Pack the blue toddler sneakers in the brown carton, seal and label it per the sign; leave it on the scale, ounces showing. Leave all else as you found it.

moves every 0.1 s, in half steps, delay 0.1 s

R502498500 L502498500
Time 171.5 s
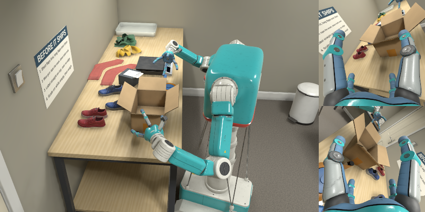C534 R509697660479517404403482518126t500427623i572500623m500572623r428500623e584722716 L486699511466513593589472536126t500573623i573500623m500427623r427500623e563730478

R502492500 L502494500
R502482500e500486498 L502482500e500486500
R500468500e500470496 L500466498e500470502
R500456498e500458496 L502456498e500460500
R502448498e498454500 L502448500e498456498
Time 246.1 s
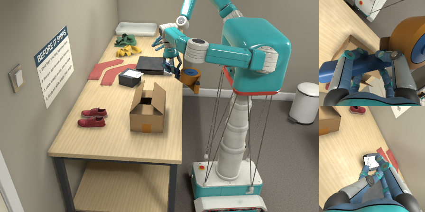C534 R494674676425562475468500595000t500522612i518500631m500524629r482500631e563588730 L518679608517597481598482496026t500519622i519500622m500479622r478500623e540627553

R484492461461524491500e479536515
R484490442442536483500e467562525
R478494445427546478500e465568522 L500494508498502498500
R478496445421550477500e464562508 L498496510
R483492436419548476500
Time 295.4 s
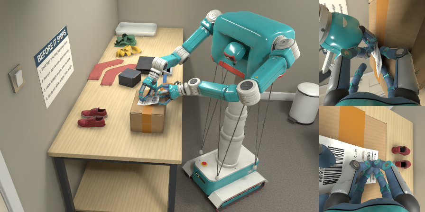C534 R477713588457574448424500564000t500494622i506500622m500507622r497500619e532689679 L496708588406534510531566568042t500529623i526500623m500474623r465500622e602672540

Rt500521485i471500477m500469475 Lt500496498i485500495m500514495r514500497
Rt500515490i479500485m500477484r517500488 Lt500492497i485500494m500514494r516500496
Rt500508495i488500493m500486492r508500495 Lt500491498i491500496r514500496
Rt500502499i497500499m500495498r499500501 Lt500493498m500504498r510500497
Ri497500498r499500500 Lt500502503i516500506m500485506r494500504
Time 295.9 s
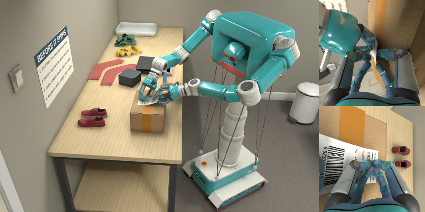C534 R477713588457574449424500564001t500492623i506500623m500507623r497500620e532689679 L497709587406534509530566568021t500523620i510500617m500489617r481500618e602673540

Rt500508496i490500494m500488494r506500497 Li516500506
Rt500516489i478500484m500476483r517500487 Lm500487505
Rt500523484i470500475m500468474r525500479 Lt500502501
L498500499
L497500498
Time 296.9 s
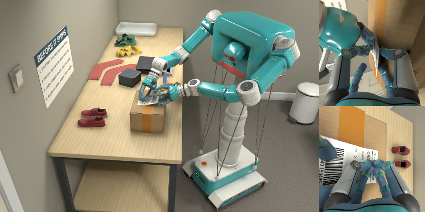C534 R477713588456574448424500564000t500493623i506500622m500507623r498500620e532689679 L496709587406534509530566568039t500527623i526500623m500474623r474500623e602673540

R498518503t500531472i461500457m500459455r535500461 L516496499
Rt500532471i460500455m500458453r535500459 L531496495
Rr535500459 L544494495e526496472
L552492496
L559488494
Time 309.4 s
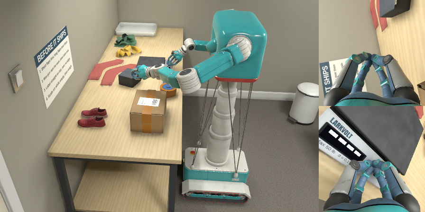C534 R517737750433574505508500600000t500493622i505500623m500507623r497500620e622707769 L461699637427534559563566540000t500506623i509500623m500494623r491500623e532660544

R513462501i461500454m500459454e502492511
R514460500r536500460e502492511
R509474499e502496506
Rt500531472m500459454e501498502
hold
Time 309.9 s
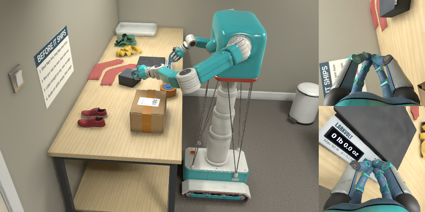C534 R520730750433574505508500600000t500494622i504500622m500506622r497500620e622706771 L461699637427534559563566540000t500506623i509500623m500494623r491500623e532660544

hold
R503498501t500501501i499500501m500498501r498500503 E502500
L501498502 E518500
Rt500503500 E547500
Rt500511493i484500490m500483489r510500493 E578500
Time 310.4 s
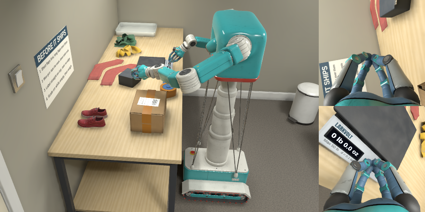C534 R520730750433574505508500600004t500491625i507500625m500509625r495500622e622706771 L461699637427534559563566540000t500506623i509500623m500494623r491500623e532660544

Rt500524481i467500471m500466470r527500475 E597500
R502498499500502500500t500532469i458500451m500458450r537500457 E596500
Rt500531469i459500450r536500457 E574500
Rt500530471i460500452r535500459
R500496500t500529471i461500452m500461453r534500459
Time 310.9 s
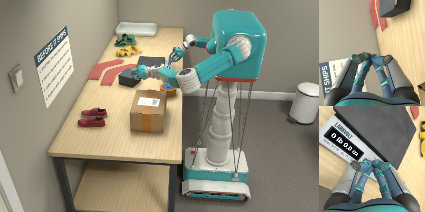C534 R520730750434574506509500600000t500494622i504500623m500506623r497500620e622706771 L461699637427534559563566540000t500506623i509500623m500494623r491500623e532660544

hold
Rt500528471i462500452m500462453r533500459 Lm500505497
Rt500527472i462500453
Ri463500453m500463453
Rt500526473m500463454r532500460
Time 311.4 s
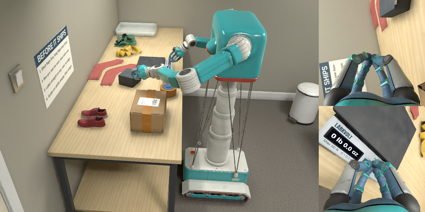C534 R520730750433574506509500600000t500494621i504500622m500506622r497500619e622706771 L461699637427534559563566540000t500506623i509500623m500494623r491500623e532660544

R493490480500490500500t500523479i467500463m500467464r528500469 L505498482502500498500
R472472442504472500500t500518485i473500473m500473474r523500479 L514498443504500494500m500506497
R460458408506460502500t500512491i480500483m500480484r516500488e419502511 L520498412505500490500
R459458394506460502500t500507495i488500491m500489492r508500495e410504502 L522498404505500490500
R463466392504464502500t500501500i498500499m500498499r499500502e411508484 L522500406505500490500
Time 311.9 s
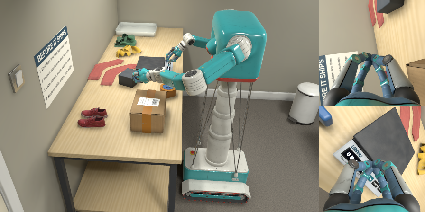C534 R513724735433574494487497599001t500493620i505500621m500507621r496500618e612706773 L464699623429536560567562542000t500506623i509500623m500494623r491500623e538657536

R467470390502468504500t500500501i499500500m500499500r497500503e414512470 L520500407505500488500
R469470388502470504500t500501500r498500502 L520502406505500488500
R471472388504472504500 L522502406505498490500
R473474388504476504500 L520502406505498490500
R472476386502478504500e424502441 L520504407505500490500
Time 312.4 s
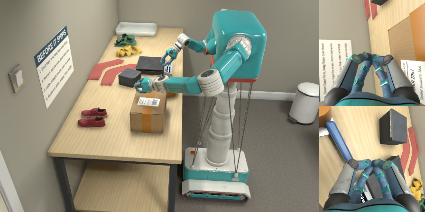C534 R504717704435573477459492591005t500490622i507500622m500509623r494500621e588709763 L470700597432541561572552545000t500506623i509500623m500494623r491500623e554649521

R472478386500478506500e428496439 L520504407503500490500
R474478385500478506500e434494434 L520506407503498488500
R476478385502480506500e437490428 L522506406505498488500
R478478385502482506500m500496498e441486426 L522508406505498490500
R478480383500482506500t500503498e447482423 L520508407503498490500
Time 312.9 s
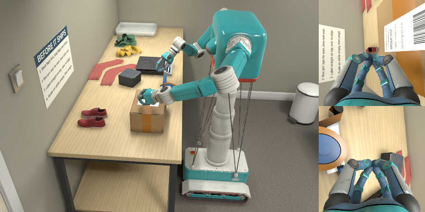C534 R497711671437570466442487581005t500490622i507500622m500509623r494500621e568708745 L476703571437546562577541548000t500506623i509500623m500494623r491500623e566642514

R476482385500482506500i497500498e451476423 L520510407503500490500
R479484387500484504500t500503499e455472423 L518514413503500490500
R481486389500484504500 L515520427503498490500
R484500403500486506500i497500499r501500500 L513532447504498494500
R487524427500490504500m500496498 L510546473502500496500
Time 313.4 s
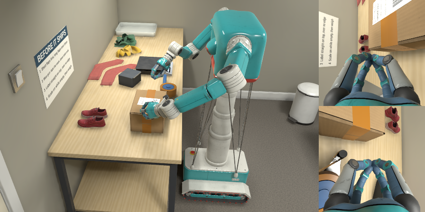C534 R491707639440568457431483570005t500491622i506500622m500509623r494500621e554701723 L480708548441550563580532550000t500506623i509500623m500494623r491500623e572639512

R493548450500494502500t500503498 L506556496
R498566472i496500498 L503562508
R501562486m500495498e514510495 L503550510i496500497
R502532496t500504499 L502524506
hold
